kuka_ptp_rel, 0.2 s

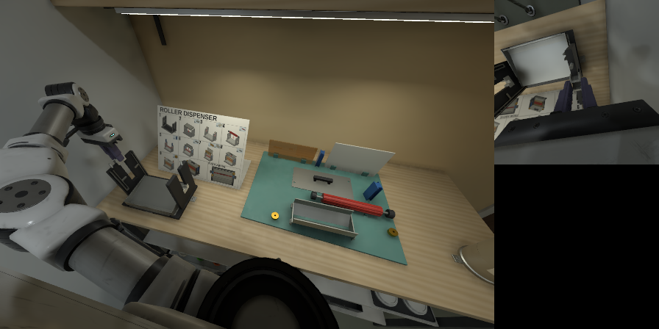R joints -88 105 97 51 74 94 -143, 558 588 189, 1 -1 -100, 0 100 -1, 18. Torso joints 672. Base. Head 14 46. Camera 248 19 604, 67 17 -72, 24 -97 0

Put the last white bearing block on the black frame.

PTP_REL {A1 -0.40, A2 -1.07, A3 0.47, A4 1.06, A5 0.49, A6 -1.29, A7 -0.47}
GRIP(0.0)
